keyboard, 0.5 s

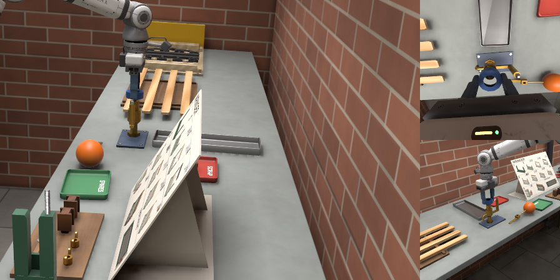R -185 496 1778, 1 100 0, 1 0 -100, 49. Camera 636, 2 33 94, 100 -7 0

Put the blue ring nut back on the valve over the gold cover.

> f35 x10
